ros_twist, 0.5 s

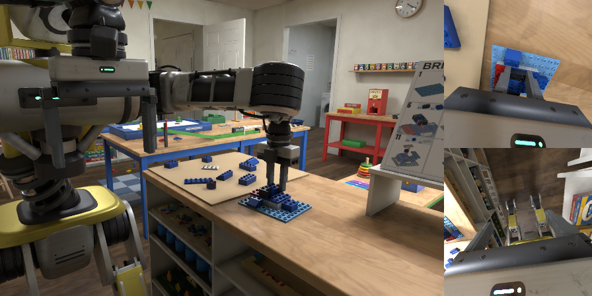R 278 19 1049, 0 0 -100, 0 -100 0, 110. L 166 514 850, 0 0 -100, 100 9 0, 30. Base. Camera 676 -103 1144, -75 61 -23, 63 78 1

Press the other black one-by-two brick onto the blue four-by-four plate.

right_twist: {linear: {x: 0.000, y: 0.000, z: 0.000}, angular: {x: 0.00, y: 0.00, z: 0.00}}
right_gripper: {position: 0.110}
left_twist: {linear: {x: 0.001, y: 0.000, z: -0.018}, angular: {x: 0.00, y: 0.00, z: 0.00}}
left_gripper: {position: 0.020}
cmd_vel: {linear: {x: 0.000, y: 0.000}, angular: {z: 0.000}}
